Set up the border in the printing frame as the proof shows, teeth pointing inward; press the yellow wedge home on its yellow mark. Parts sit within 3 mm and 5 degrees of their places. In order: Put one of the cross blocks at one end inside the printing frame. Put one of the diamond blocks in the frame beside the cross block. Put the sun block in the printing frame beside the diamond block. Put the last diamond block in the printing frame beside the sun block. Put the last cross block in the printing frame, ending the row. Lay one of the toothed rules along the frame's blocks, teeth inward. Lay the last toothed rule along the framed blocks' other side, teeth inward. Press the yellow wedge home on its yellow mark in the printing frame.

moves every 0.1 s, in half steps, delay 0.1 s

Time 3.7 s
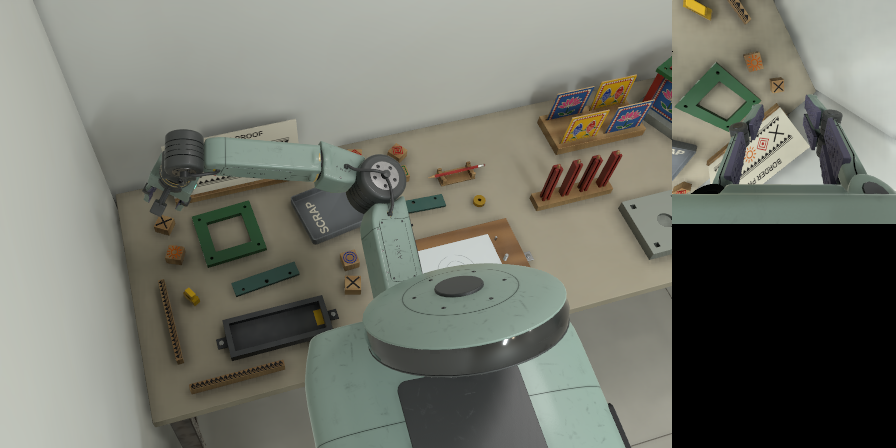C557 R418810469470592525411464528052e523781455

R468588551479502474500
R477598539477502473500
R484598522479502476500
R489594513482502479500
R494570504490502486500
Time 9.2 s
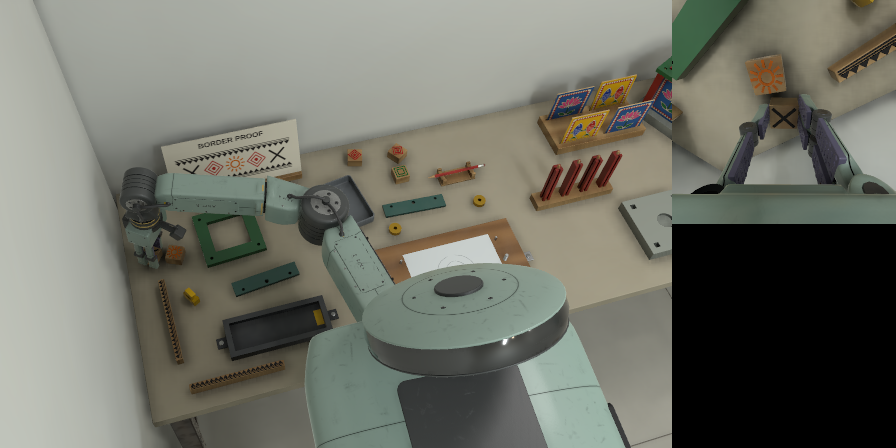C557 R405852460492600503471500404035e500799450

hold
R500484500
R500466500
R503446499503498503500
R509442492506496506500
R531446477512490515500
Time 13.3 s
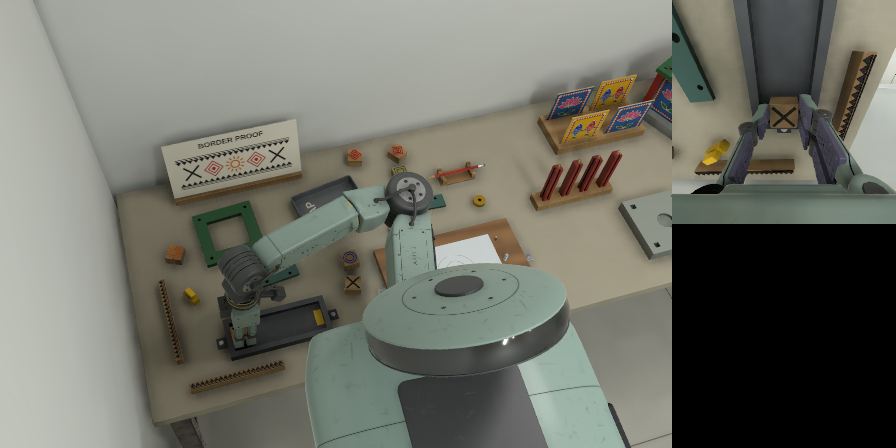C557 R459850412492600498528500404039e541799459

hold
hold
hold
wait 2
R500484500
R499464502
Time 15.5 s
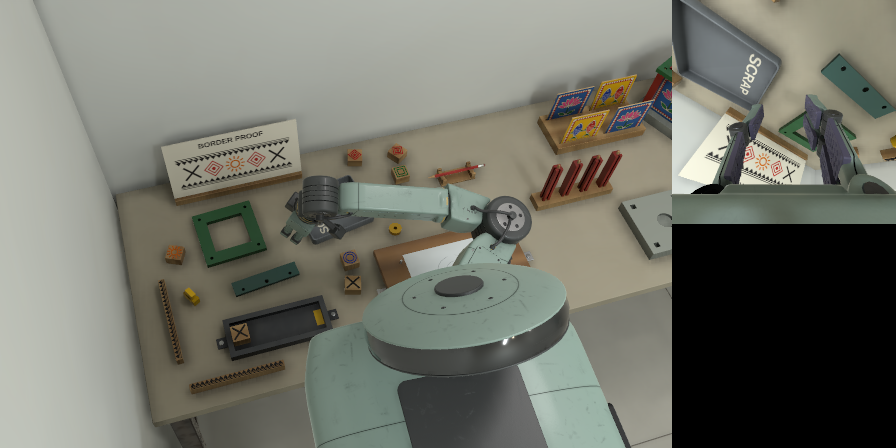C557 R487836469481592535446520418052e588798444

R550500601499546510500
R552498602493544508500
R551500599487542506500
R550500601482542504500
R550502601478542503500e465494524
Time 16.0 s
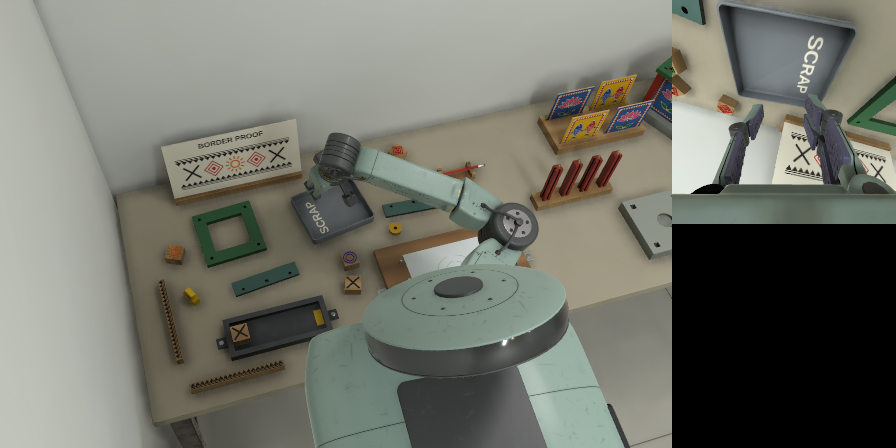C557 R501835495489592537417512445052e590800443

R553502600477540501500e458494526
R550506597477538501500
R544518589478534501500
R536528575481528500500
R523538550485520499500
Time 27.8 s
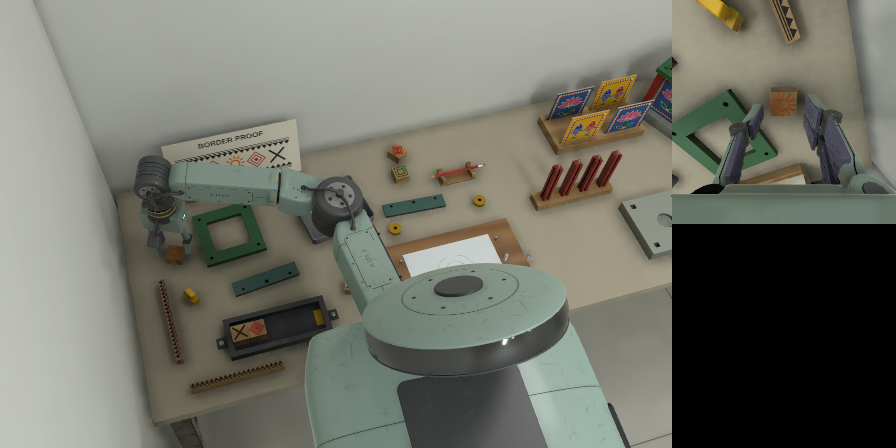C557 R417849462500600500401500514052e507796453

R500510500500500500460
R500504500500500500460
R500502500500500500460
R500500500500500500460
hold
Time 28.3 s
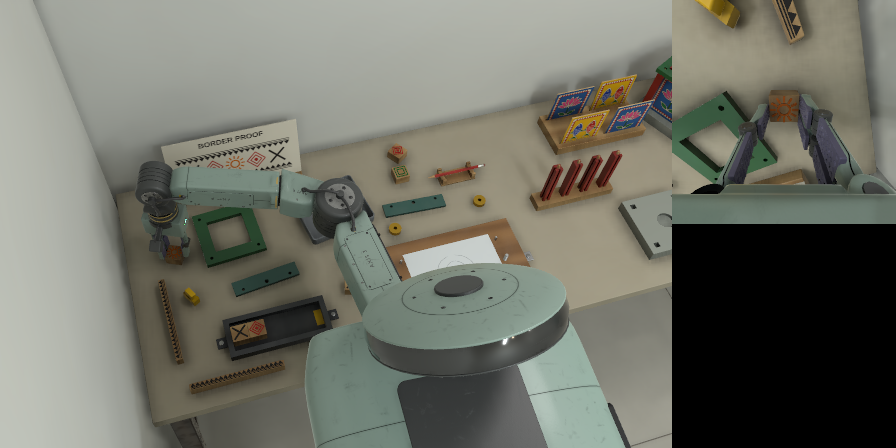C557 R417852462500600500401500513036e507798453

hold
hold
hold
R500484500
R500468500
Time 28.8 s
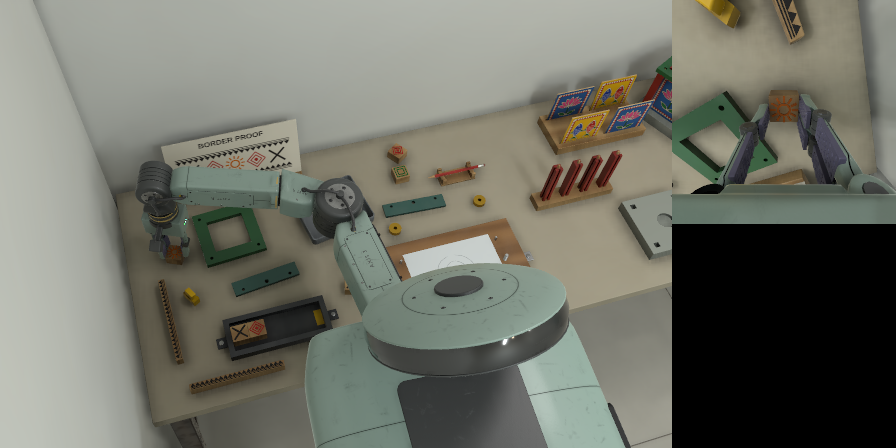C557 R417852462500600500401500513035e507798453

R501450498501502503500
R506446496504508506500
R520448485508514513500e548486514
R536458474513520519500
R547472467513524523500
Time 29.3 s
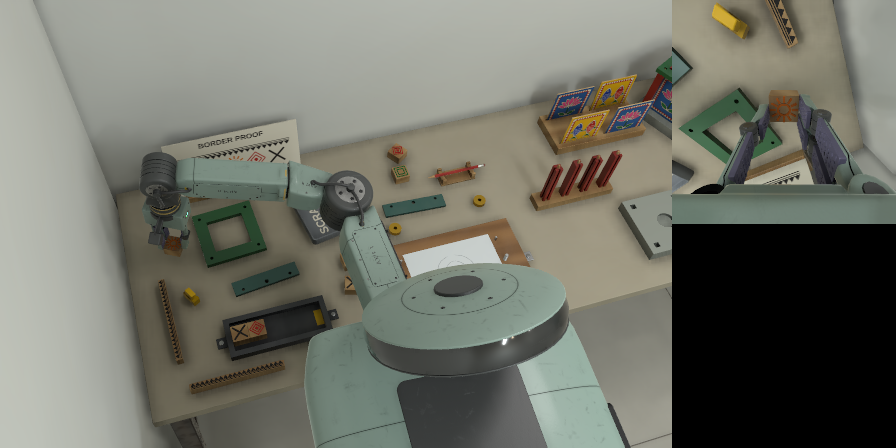C557 R420840460493600505402492520035e511793454

R548482463513526523500
R549492461511526525500
R549496461507526523500
R553500461504528520500
R556500458499530516500
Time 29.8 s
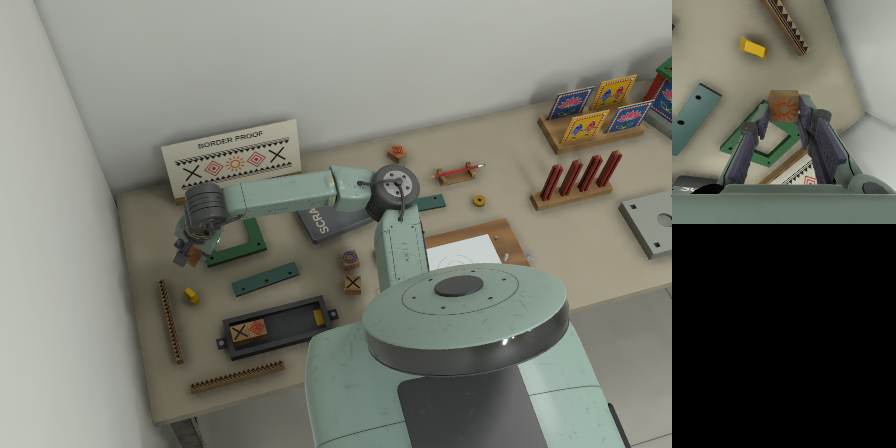C557 R433836450474595519414469540035e533792458

R560500455494532511500
R562500453489534507500
R565502452488536504500
R565502452486536504500
R562500453485534501500e535508497
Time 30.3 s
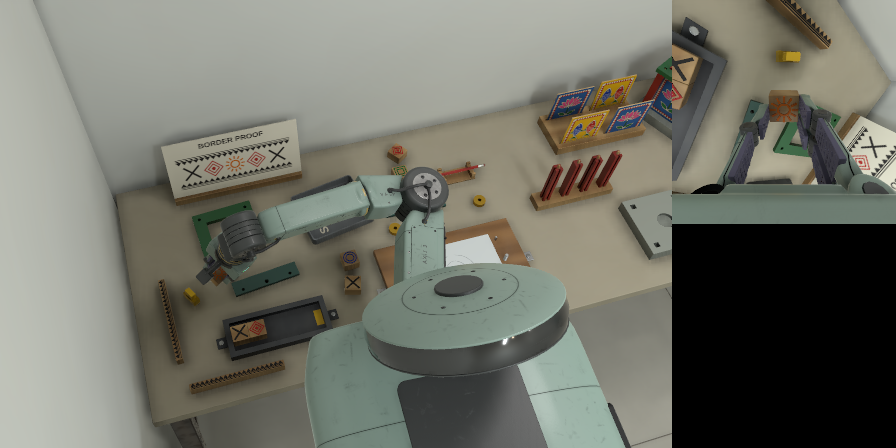C557 R449836438472593522433465565035e547793458

R560502455482532496500e524510498
R559502456480530489500
R556500460480528485500
R553502461479528482500
R554504459479526480500
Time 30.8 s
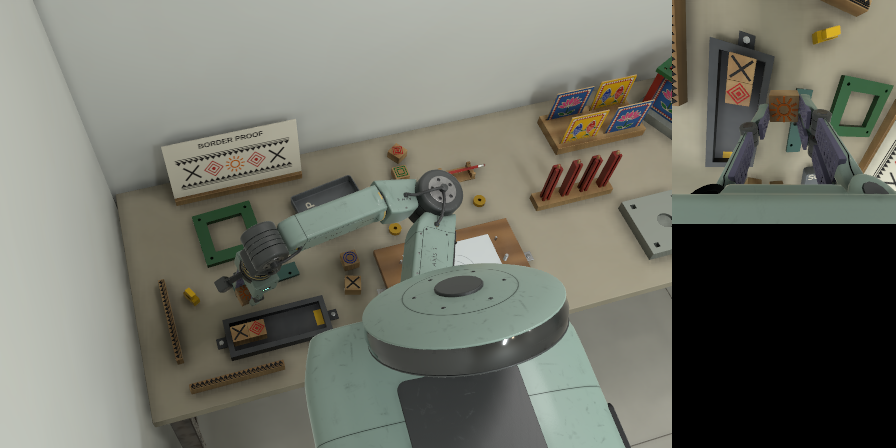C557 R463837428481597515451477584035e554794457

R556510458479526480500
R551516460483524482500e514484496
R539524471486520485500e515468492
R523526482491512489500e512474496
R509518492496506494500e504492499
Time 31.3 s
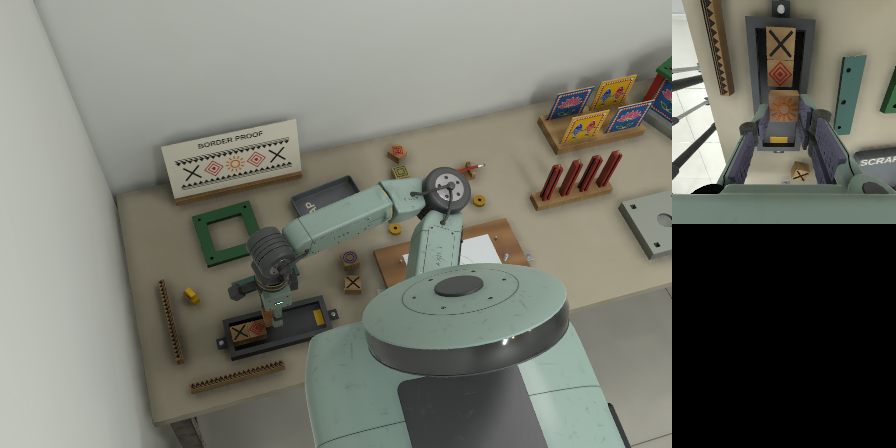C557 R476841418499600501470498595035e557790456

hold
hold
R500500500
hold
R502508501
R503518499499502502500
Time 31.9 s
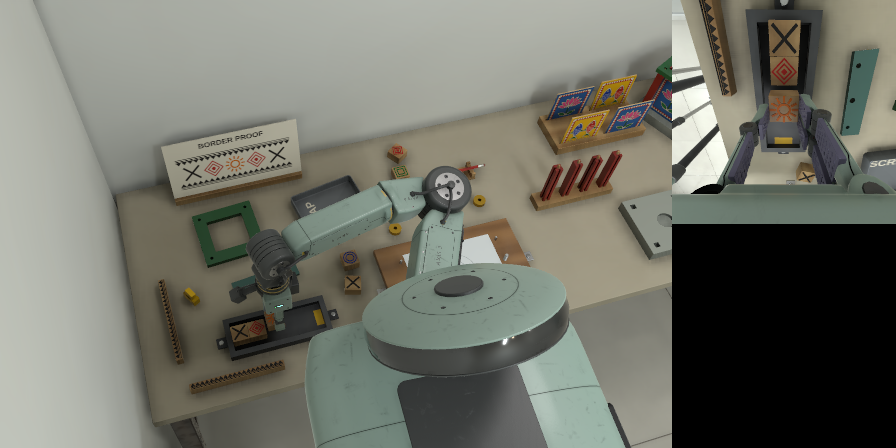C557 R477842417500600500471500596035e558789456

R501526498
R500530500
R498526499
R498518499
R496510499
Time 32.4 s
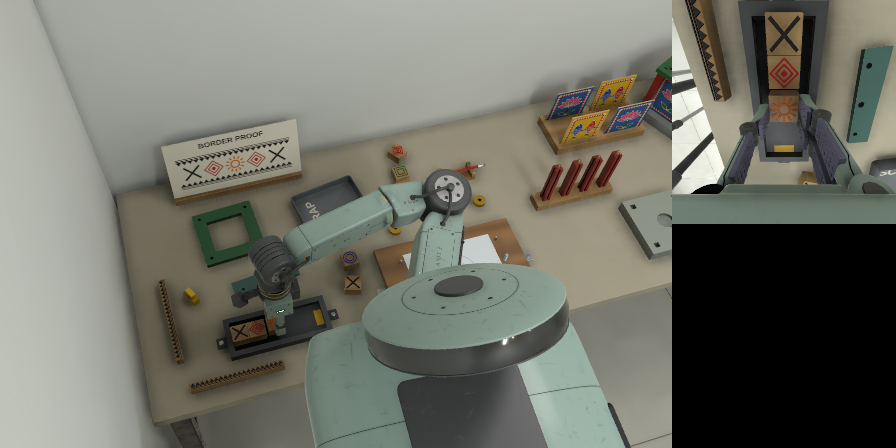C557 R477848417500600500472500596035e558793456

R496506499
R494504498
R494502498
hold
hold
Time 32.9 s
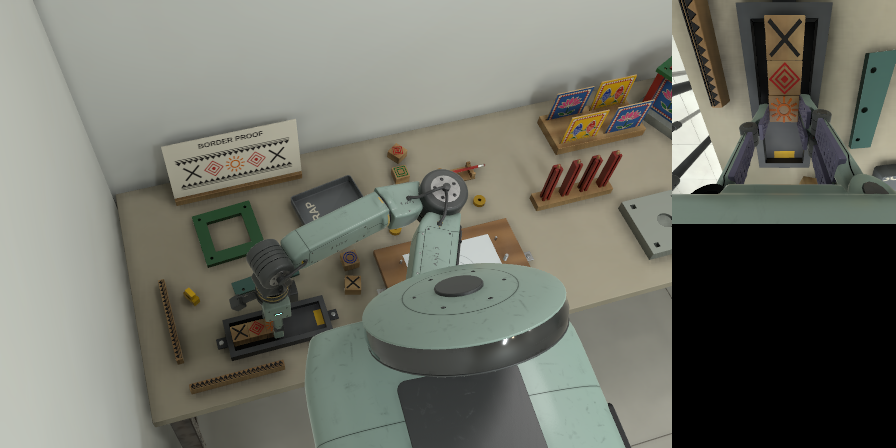C557 R476850417500600500472500596035e557793457

R498500499500500500513
R500500500
hold
hold
hold
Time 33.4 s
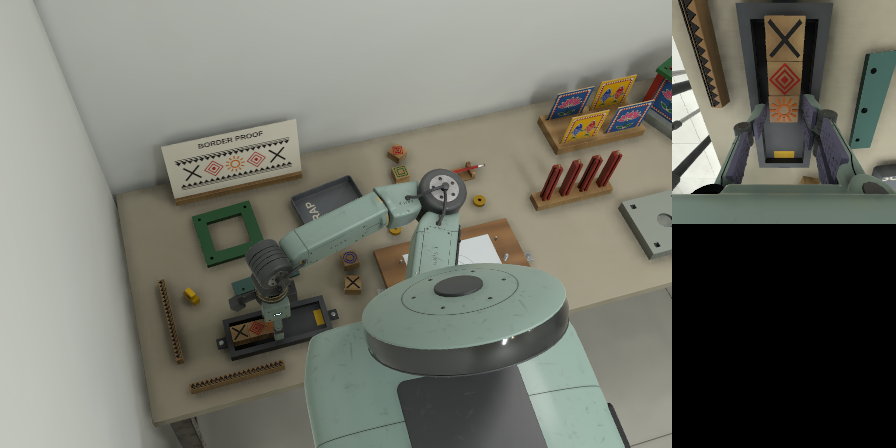C557 R476850417500600500472500596048e557793457

hold
hold
R500484500
R500468500
R500450500
R500442500
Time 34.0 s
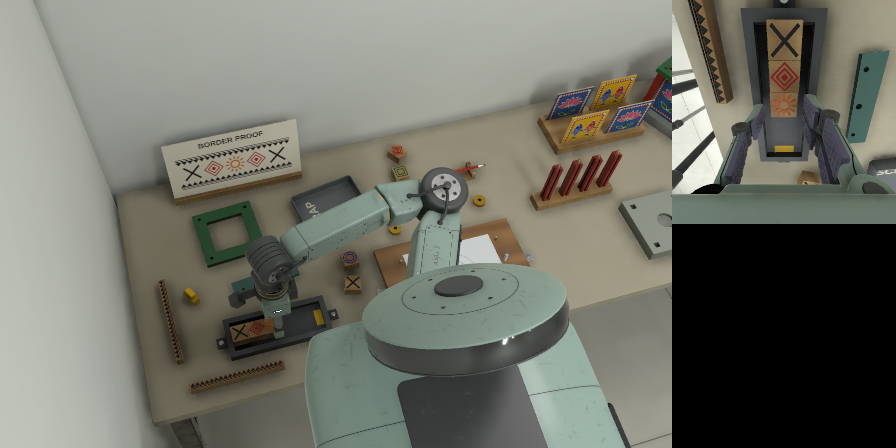C557 R476846417500600500472500596048e557791457

R500444500
R500456500
R500478500
hold
R500500500
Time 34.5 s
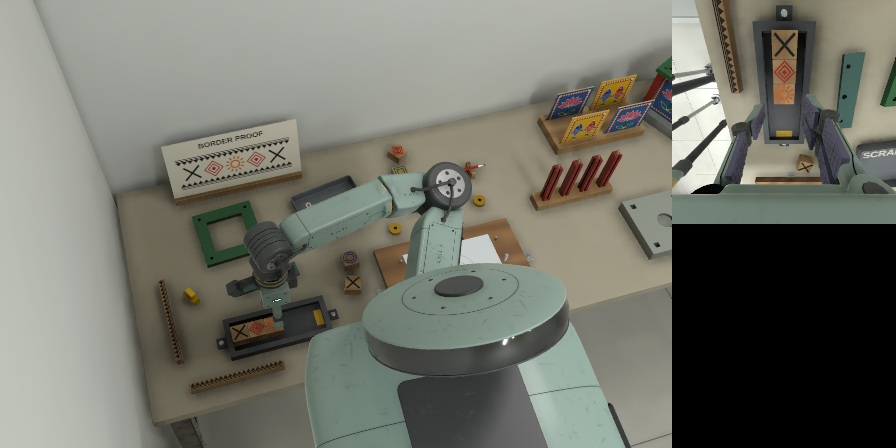C557 R476835417500600500472500596048e557785456

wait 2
B500497500
B502491500
B504483500
B506476500
B507470500
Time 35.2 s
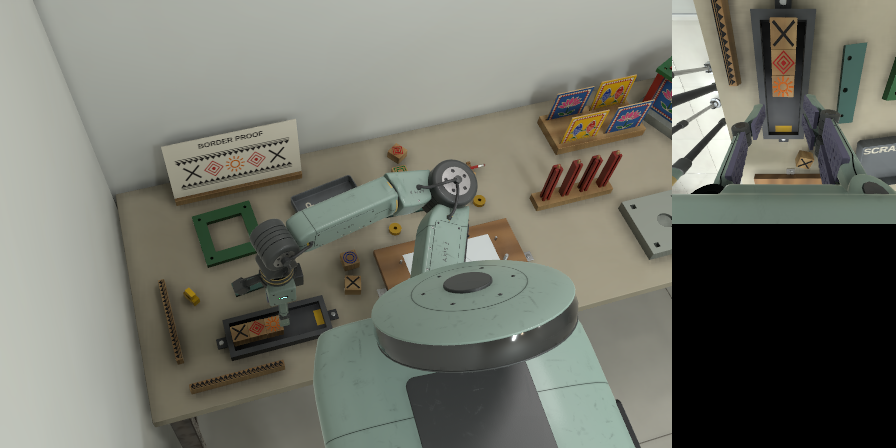C557 R479835418500600500472500596048e560785457

B508466500
B509462500
B510460500
B511458500
B510459500
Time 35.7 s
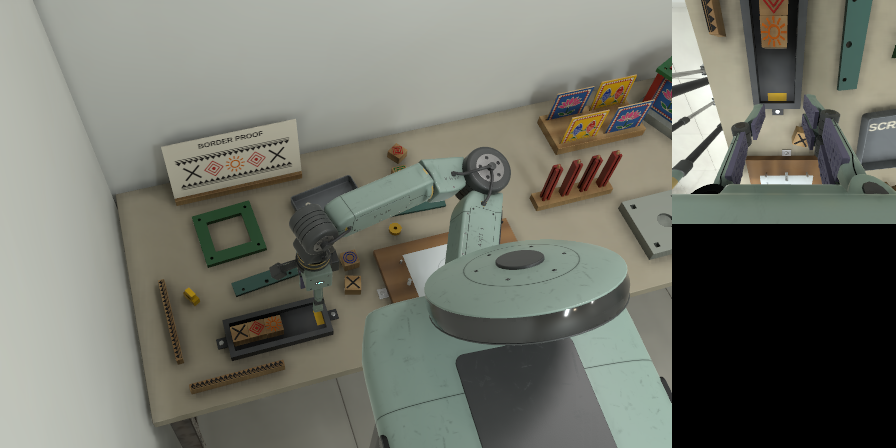C557 R498835427500600500472500596048e577785465

B510459499
B509461499
B509466500
B507471500
B506476500
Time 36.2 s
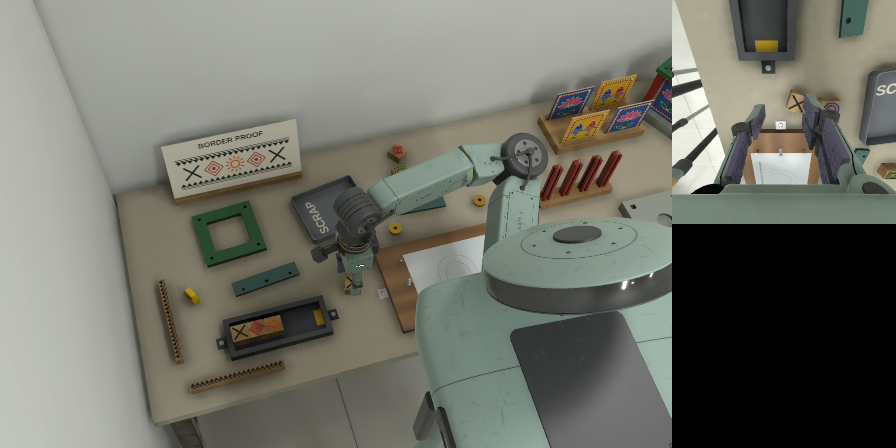C557 R517835436500600500472500596048e596785475

B504482500
B503490500
hold
hold
hold
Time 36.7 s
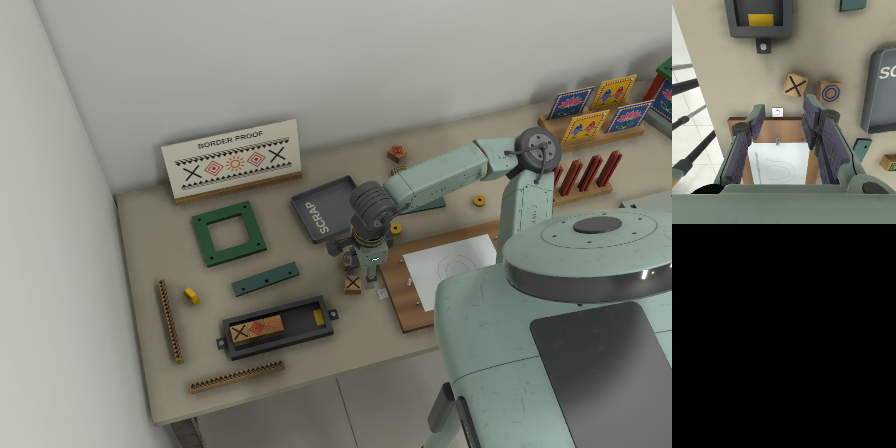C557 R522835439500600500472500596048e603785478

hold
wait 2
R503500516501498503500
R508500534504494506504
R513500561511492510500
R516500577518490515500
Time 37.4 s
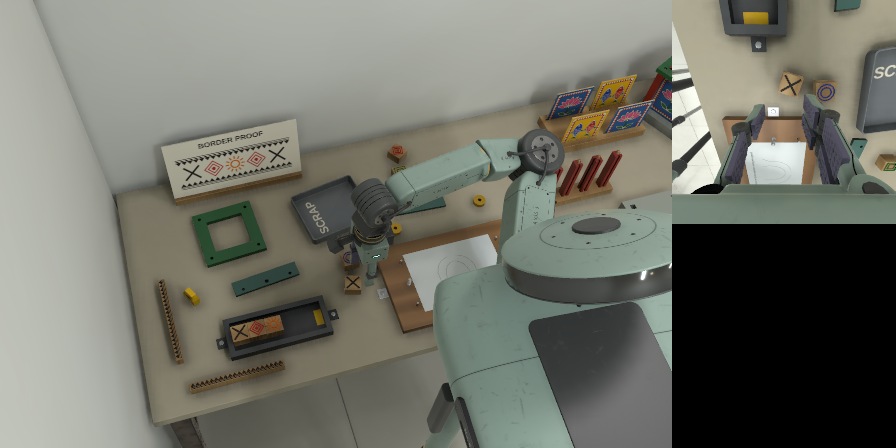C557 R523835441499600501471499596048e606786478

R519500589526486517500
R520498593530484518500
R521498595531484515500
R522498600532484511500
R524500605529484501500
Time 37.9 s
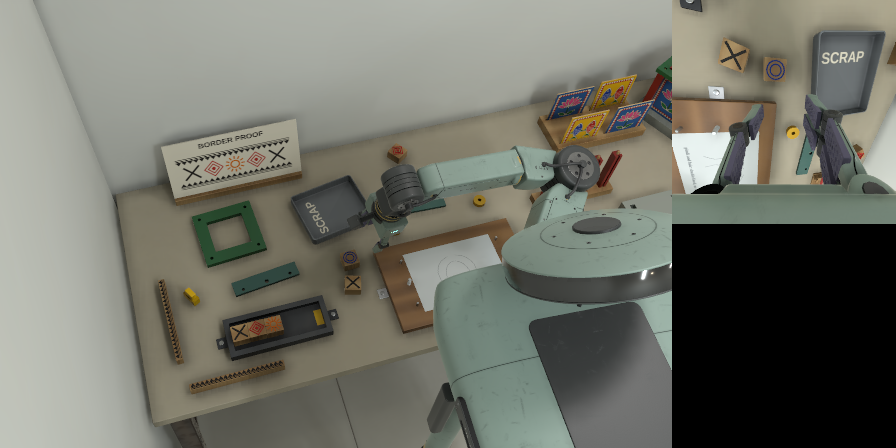C557 R528835465483596521461474588052e625792472

R523500607521484494500
R525500609516482491500
R526500612513482487500e513506492
R527500610511482487500
R524500605505482485500
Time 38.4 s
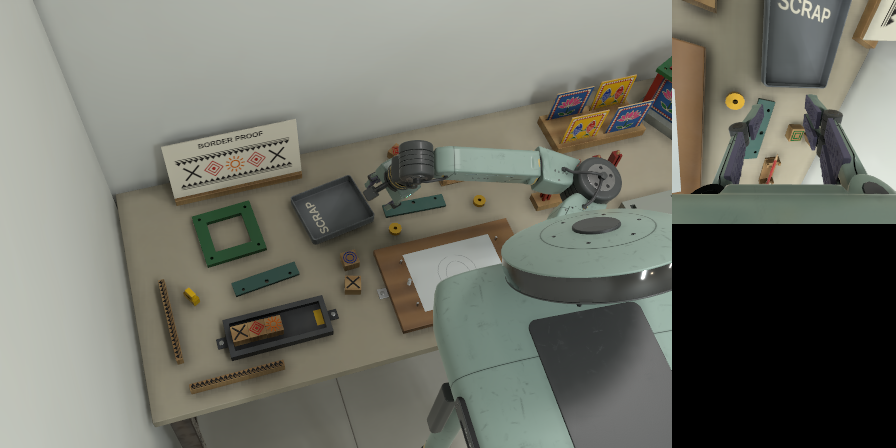C557 R534835490482592535448461576052e634794467

R526500606496482480500
R525500601485484476500
R522504592478486476500
R519508589474486477500
R518522580475488481500
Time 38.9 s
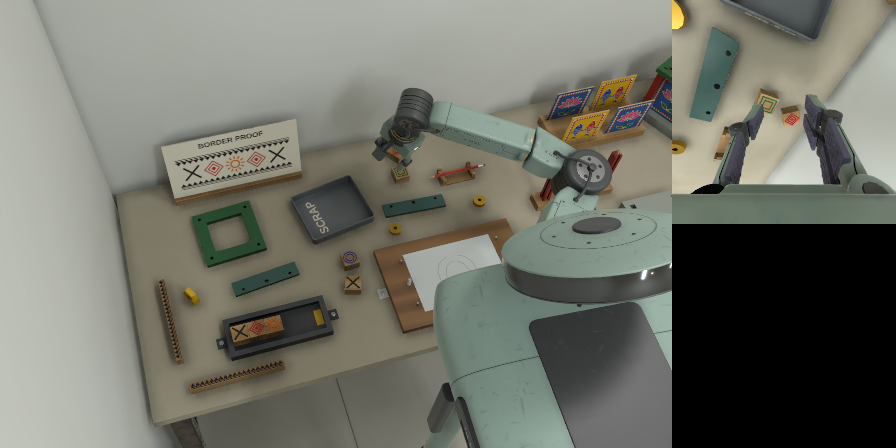C557 R541835520494596526430478568052e627791470

R517532569478490484500
R511538544483492488500
R503534522490494492500
R500522506495496496500
hold
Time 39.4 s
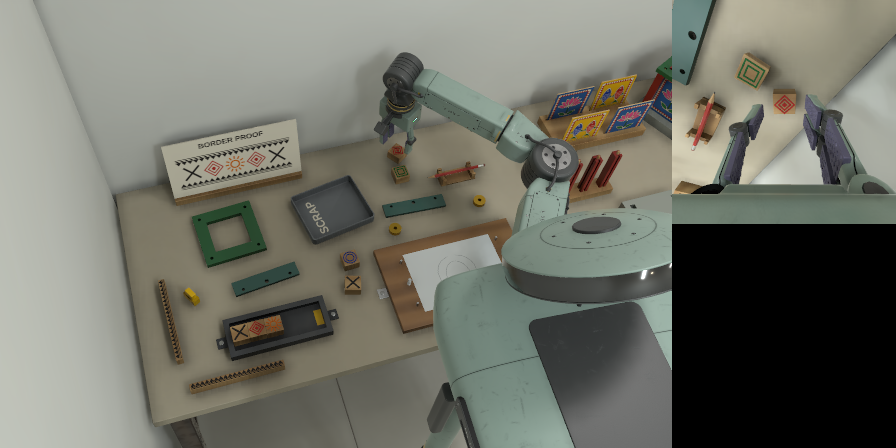C557 R545843534505600507423500563052e613792476

hold
R498500499
R498502499
R500510500
R500520500
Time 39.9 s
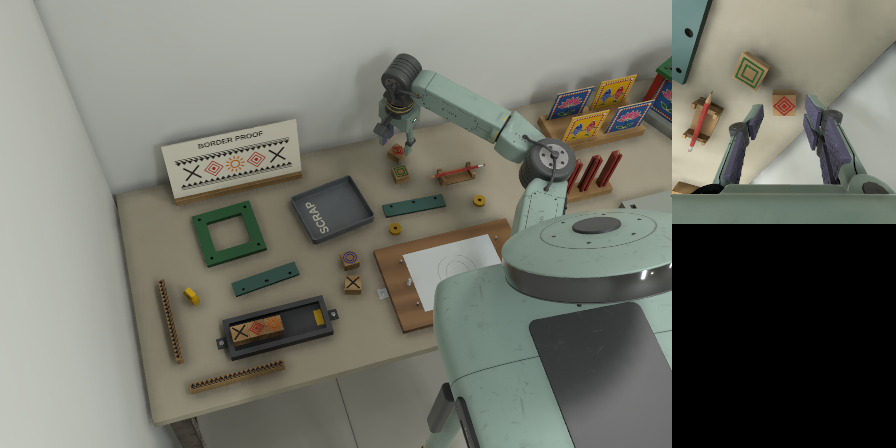C557 R545844535506600507422500563052e613792477

R500530500
R500532500
R500526500
R500518500501500503460
R500512500501500503460
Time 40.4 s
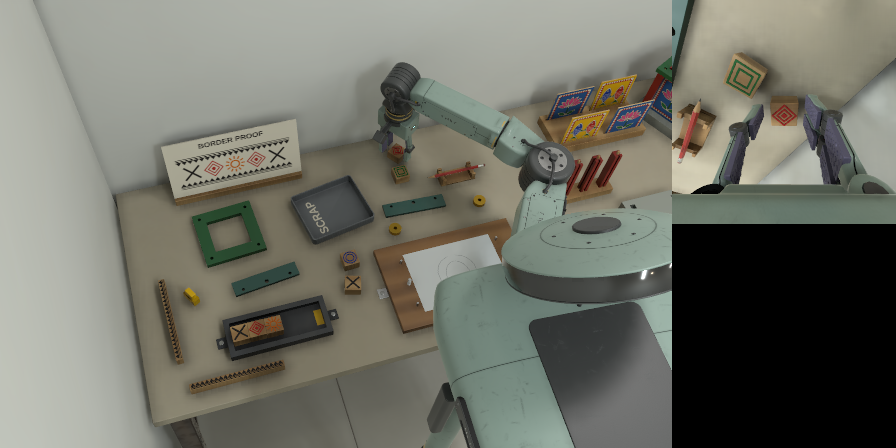C557 R545851535506600507422500563052e613795477

R500506500500500500460
R500502500500500500460
R500500500500500500460
hold
hold
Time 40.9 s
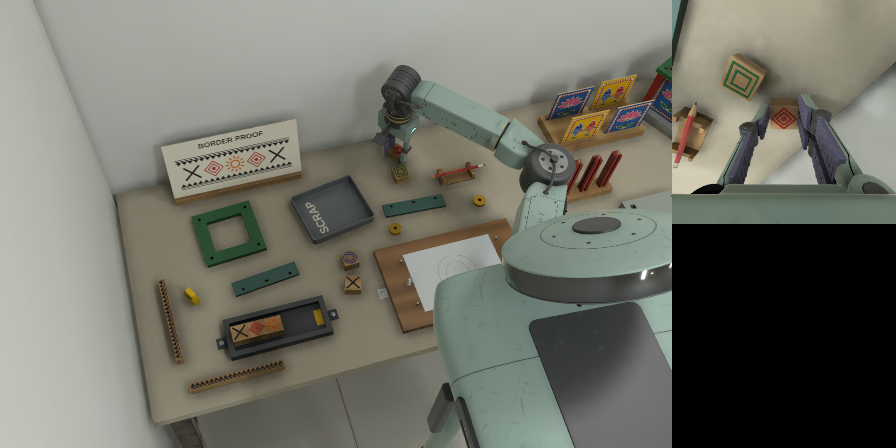C557 R545852535505600507422499563035e614796477

hold
hold
R500482500
R500464500500498500500e498488499
R497446497502494501500e501482498
R493442489504488501500
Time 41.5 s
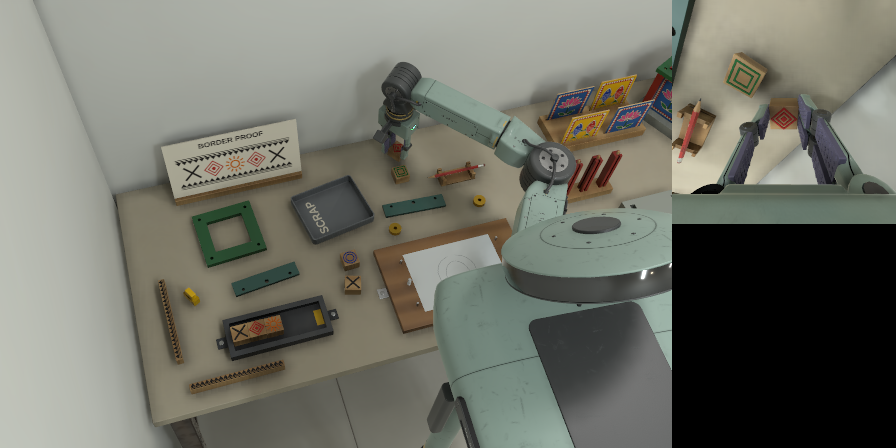C557 R545849535505600507422499563035e614795476

R480442464509474503500
R466454436517460506500
R456472416523450506500
R450484403525444506500
R447496398525440506500
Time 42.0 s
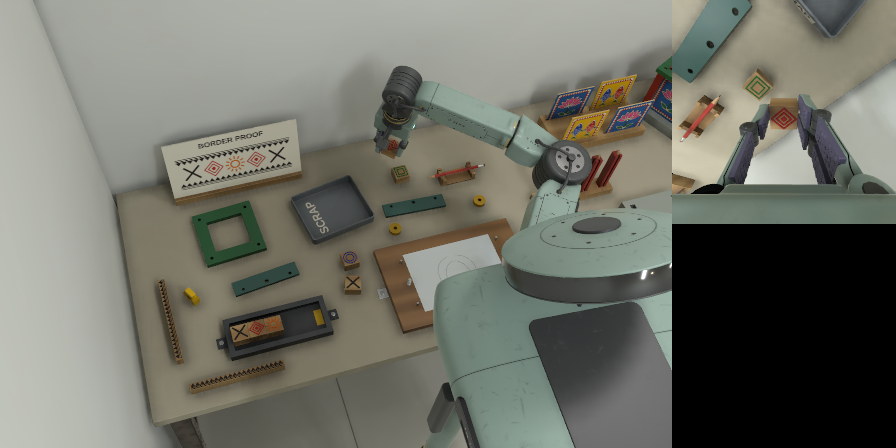C557 R538836523498598520408491539035e620790473

R446498398524438504500
R446500398523438501500
R446500398520434496500e502506501
R446500398513434492500
R446500398509434486500
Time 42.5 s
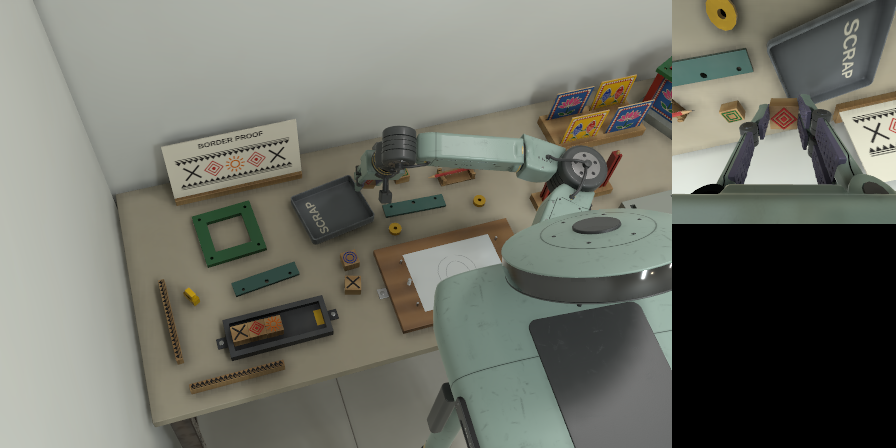C557 R525836497481592535403487482035e626790471

R447500398508434484500
R447502398507432485500
R447502398508434488500
R448500396508434488500
R448500396503434484500e425490522
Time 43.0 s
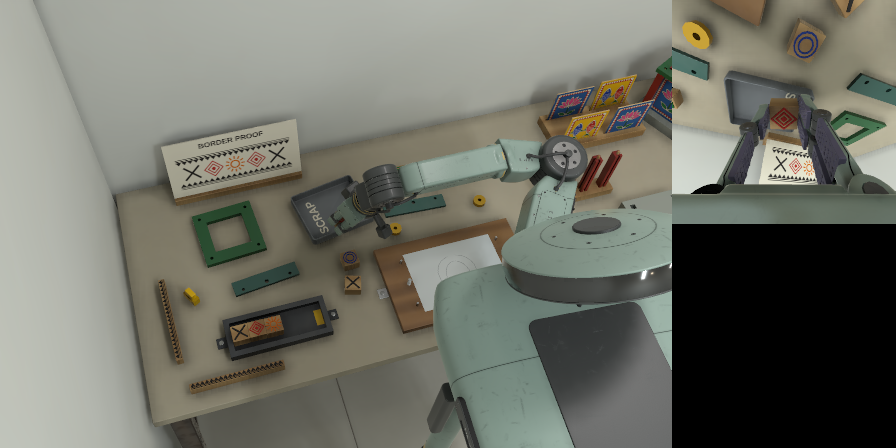C557 R511836470473592529430501429035e615786475

R447500398496434482500e409498520
R448500396492436478500
R450500397491438478500
R451502395491440478500
R449504399491442478500
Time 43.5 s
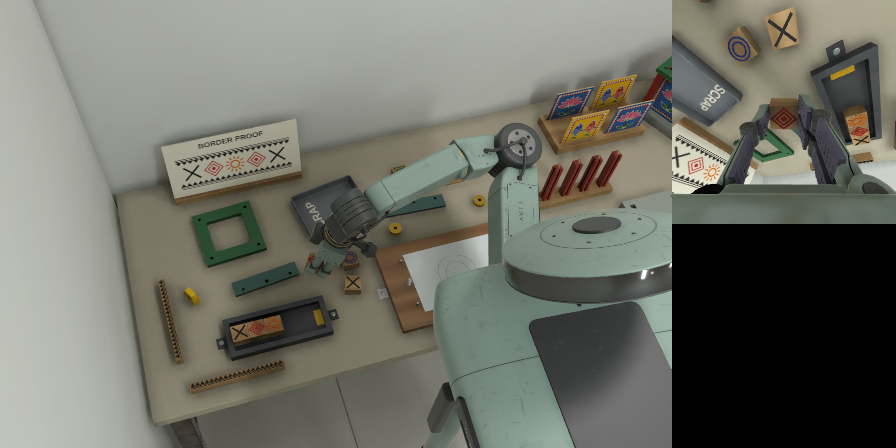C557 R498836443477597511482507402035e591783480

R455512407492450480500
R461520420492458485500
R474530445495468490500
R486530472497480495500
R497520491
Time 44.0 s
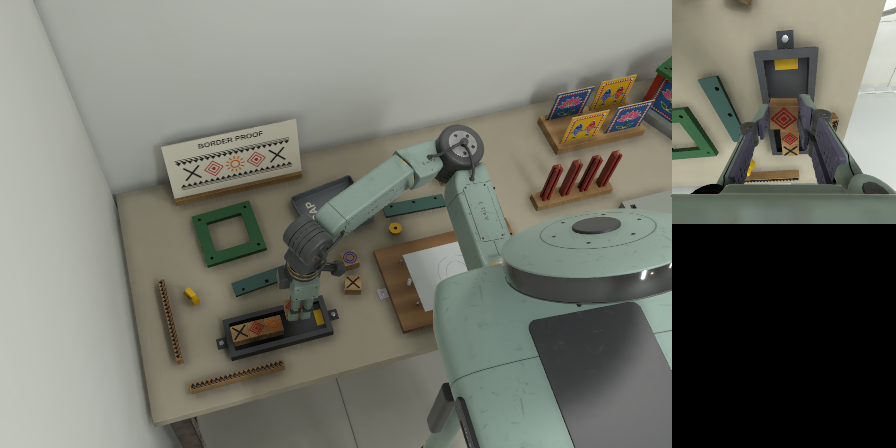C557 R487839422490600498522501402035e564785478

R499506497500498500500
hold
R499500502
hold
hold
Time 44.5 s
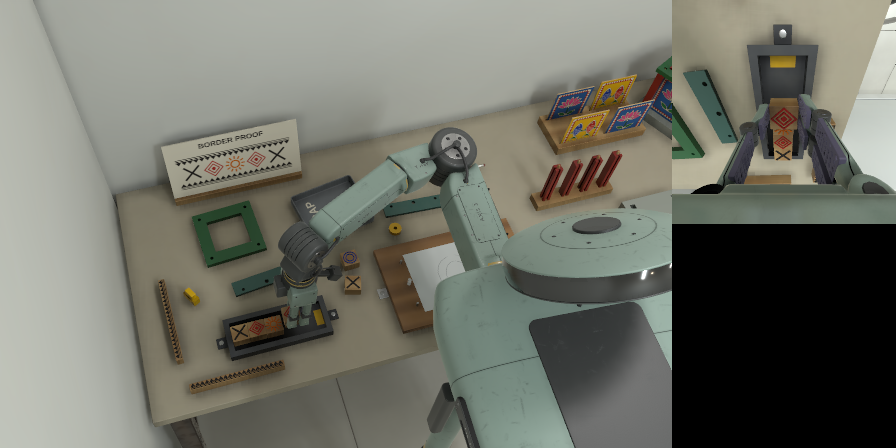C557 R486842420492600497528500404035e562786477

hold
R501500503
hold
hold
hold
R498510499
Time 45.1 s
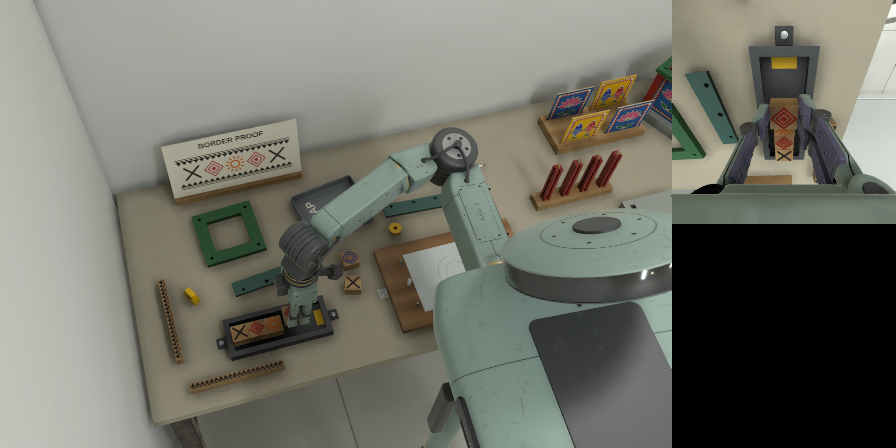C557 R486842420492600497528500404035e562786477

R498520499
R498528499
R500528500
R500524500
R500518500
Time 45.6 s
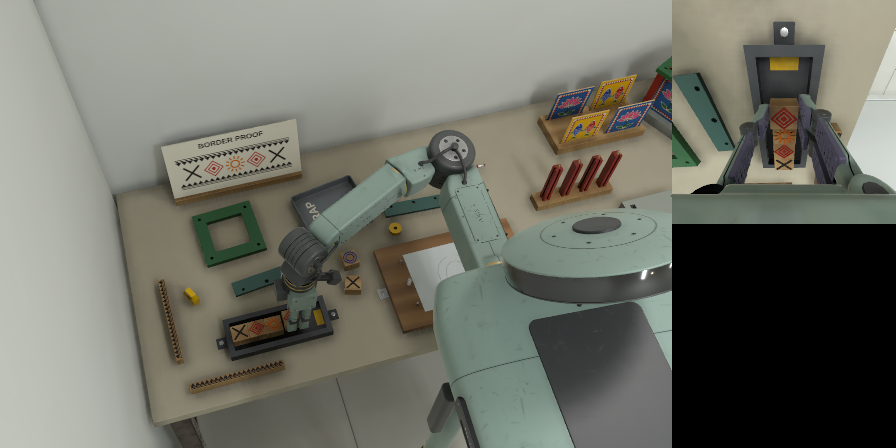C557 R486848420492600497528500404035e562788478

R496512499
R494506498
R494502498
R494500498
hold
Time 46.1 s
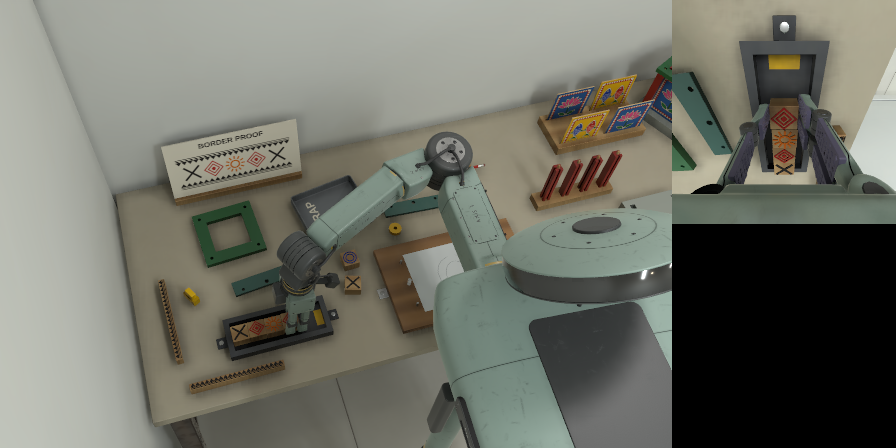C557 R485850420492600497528500404035e561790478

hold
R498500499499500502513
R500500500
hold
hold
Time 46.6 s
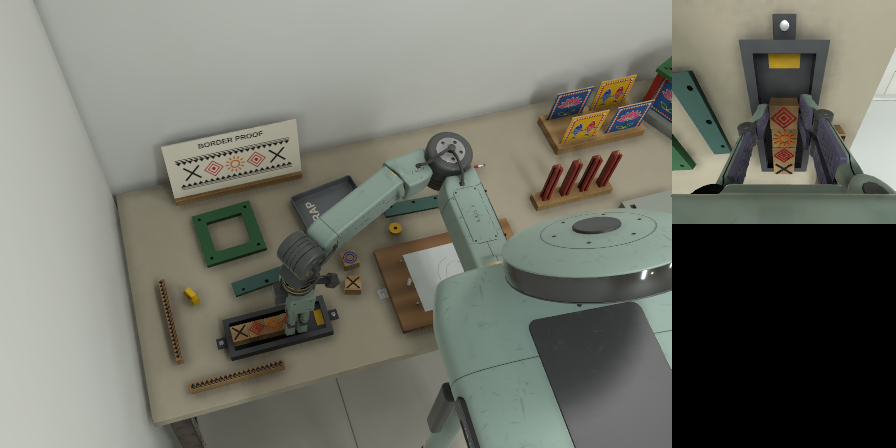C557 R485850420492600497528500404042e561790478

hold
hold
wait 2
R500484500
R503466503502500501504
R517456512504506501500
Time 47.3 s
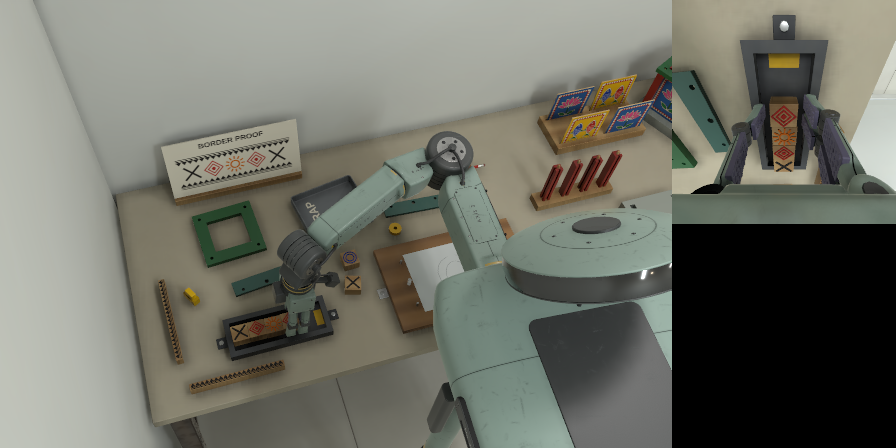C557 R485848420491600497528500404048e561789478

R534458524505512504500
R559470543508522507500
R582484557508530507500
R590494564506534502500
R590500564499534496500
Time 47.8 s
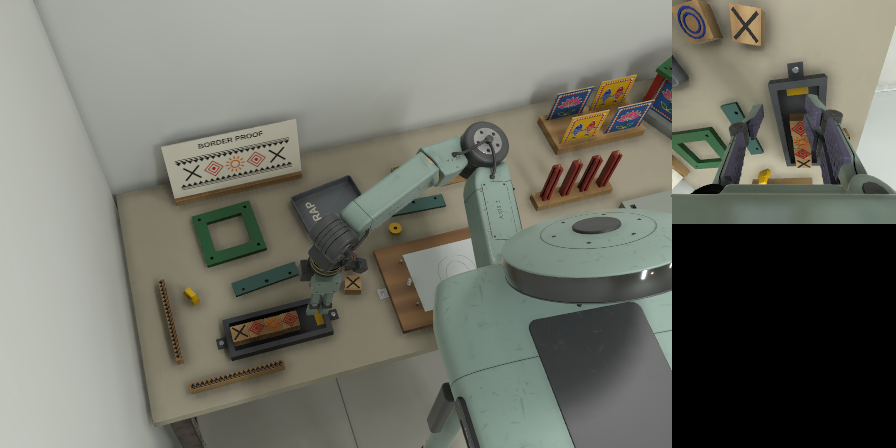C557 R499840430487599505511506401052e577783479

R586506558494530487500
R578512549489526482500
R554518535491518484500
R532522523494512487500
R515516511
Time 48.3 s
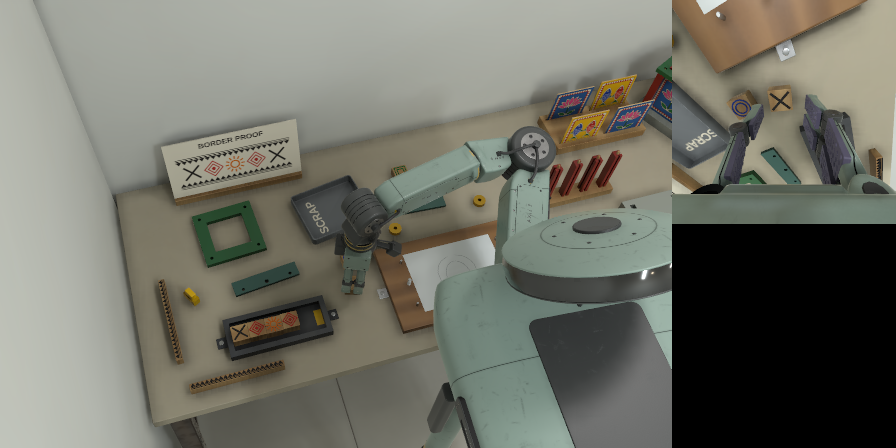C557 R518843442498600501488501401052e601785479

hold
hold
hold
R500500500
R500502500498498499497
R500508500498492499500
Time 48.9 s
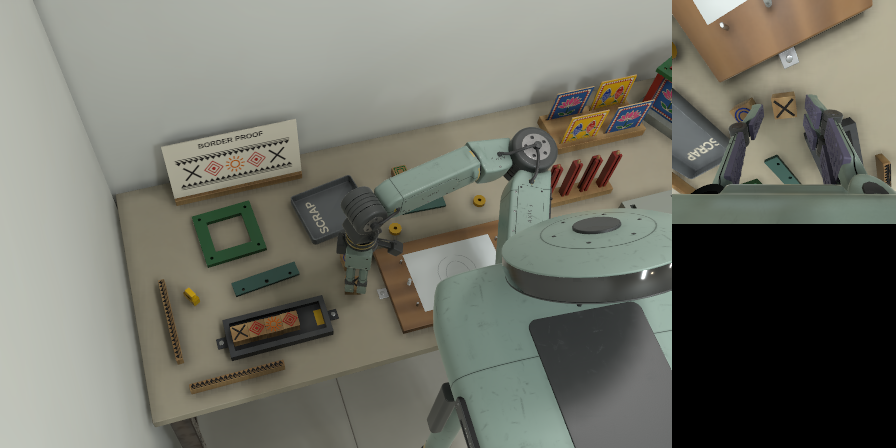C557 R519844443500600500487500401052e602786479

R498518499500486500495
R497526501500482500500
R497530501500484500500
R497528501500490500500
R500522500500496500460
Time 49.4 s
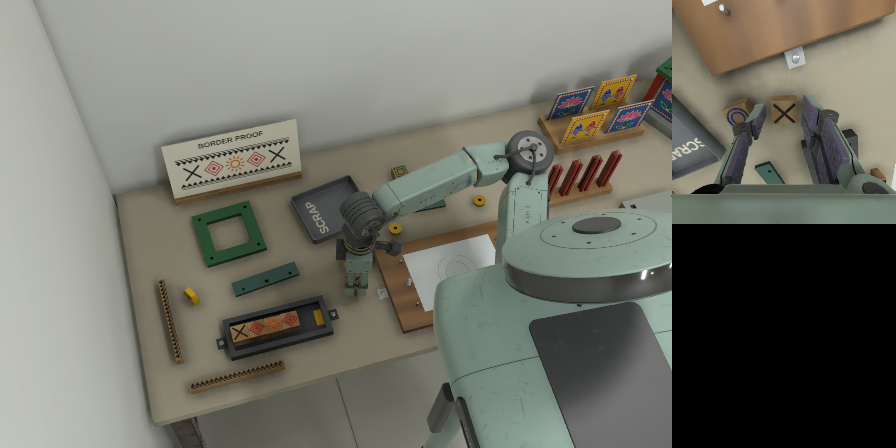C557 R518850443500600500500500400047e601789479

R500512500500498500460
R500506500500500500460
R500502500500500500463
hold
hold
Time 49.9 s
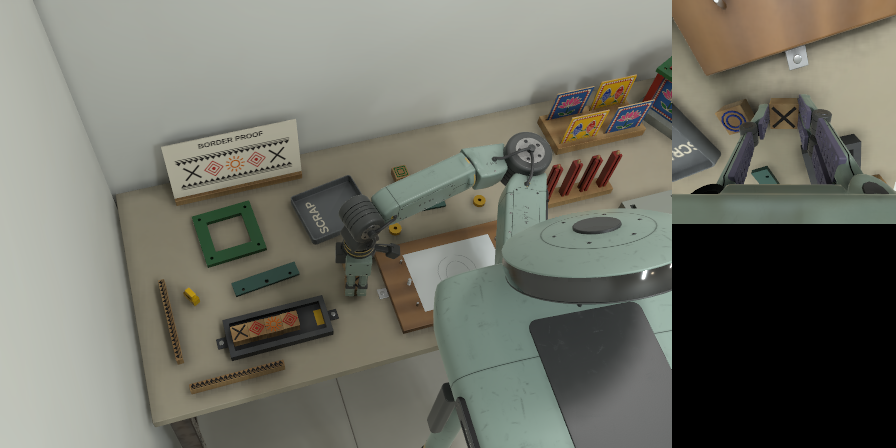C557 R518852443500600499501499400035e601791480

R500486500
R500470500
R498452499501500503500
R494444494503496503500
R472444476506488508500
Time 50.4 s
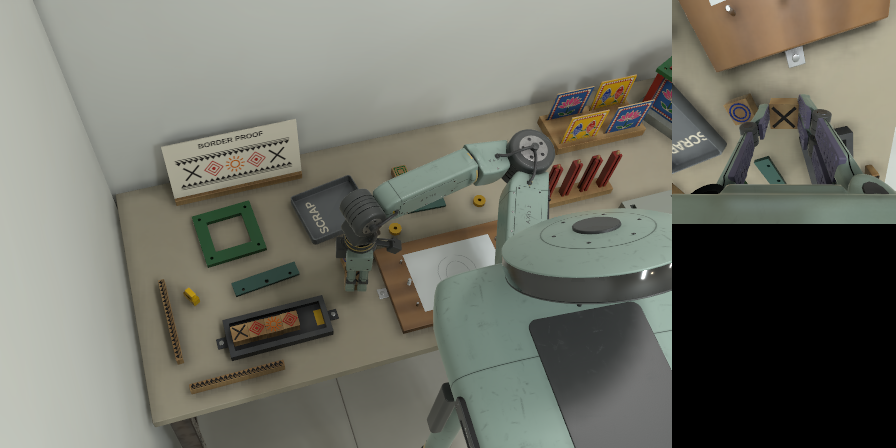C557 R518845443499600500501500400035e601788479

R447454457509482511500
R427472440507478511500
R419490433501476504500
R425506435496476494500
R433516442493478489500
